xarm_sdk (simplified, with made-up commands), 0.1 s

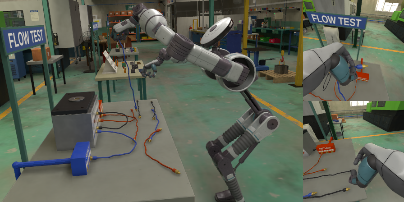R 600 -405 200, 23 50 -84, 91 -42 0, 10, tips 24 37 133, 26 80 135, 9 54 93. L 809 -38 535, 23 -52 -82, -91 -41 0, 0, tips 25 -45 133, 28 -64 136, 9 -56 79. Base. Camera 756 1872 667, -7 -96 -28, -99 9 -5
right.set_servo_cartesian([599.9, -404.6, 199.6, -179.9, -33.3, 65.4])
right.set_gripper_position(69)
right.move_thumb(24.2, 37.0, 133.4)
right.move_index(26.0, 79.6, 135.2)
right.move_middle(8.8, 54.4, 93.5)
left.set_servo_cartesian([809.5, -38.0, 535.0, 179.7, -34.7, -65.4])
left.set_gripper_position(0)
left.move_thumb(25.0, -44.8, 133.4)
left.move_index(27.9, -63.9, 135.8)
left.move_middle(8.6, -55.6, 78.6)
base.move(0.0, 0.0, 0.0)

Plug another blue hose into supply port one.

right.set_servo_cartesian([600.1, -404.6, 199.5, -179.9, -33.2, 65.4])
right.set_gripper_position(72)
right.move_thumb(24.3, 36.8, 132.8)
right.move_index(25.8, 79.4, 135.2)
right.move_middle(8.8, 54.7, 94.1)
left.set_servo_cartesian([803.5, 22.1, 527.7, 179.7, -33.7, -56.5])
left.move_thumb(26.1, -61.6, 124.3)
left.move_index(31.4, -48.6, 125.5)
left.move_middle(8.6, -55.4, 78.8)
base.move(0.1, 0.0, 0.0)
